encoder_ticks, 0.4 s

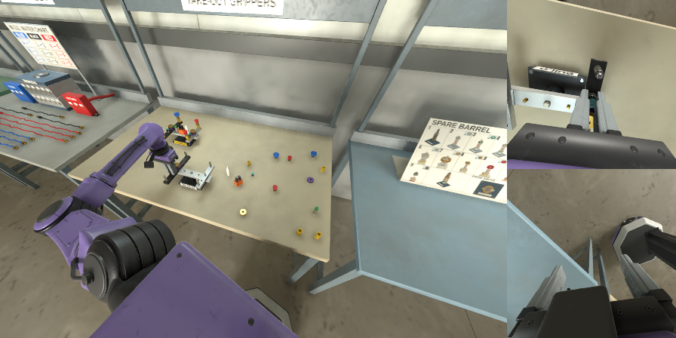R joints 145 106 53 126 32 143 -108, 351 -429 222, 0 0 -100, -97 25 0, 94. L joints 139 116 48 92 -71 -115 38, 327 641 81, 0 0 -100, -28 96 0, 13. Torso joints 735. Base. Head 34 48. Camera 116 46 668, 55 37 -75, 56 -83 0
3694,3253,2646,3478,2413,3676,821,94,3627,3366,2592,3096,1242,736,2476,13,735,0,0,2048,2437,2598

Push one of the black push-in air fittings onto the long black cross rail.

3696,3252,2643,3478,2414,3674,823,94,3627,3360,2594,3091,1249,731,2476,28,735,0,0,2048,2437,2598
